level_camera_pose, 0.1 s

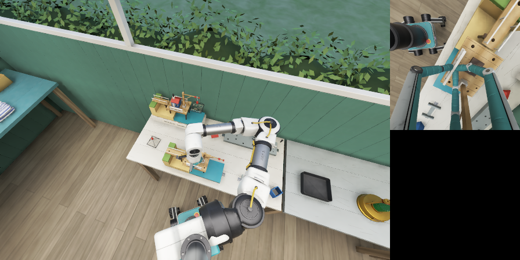R -9 931 298, 0 100 -1, 31 1 95, 2, tips 0 -10 199, 5 4 199, -4 4 199. Base. Camera 1104, 0 86 51, 100 0 0
R498733325500600499531501595002t500500500i500500500m500500500 B500500500

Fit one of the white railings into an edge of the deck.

R497733325500600499531501595000t500510497i489492494m512492494
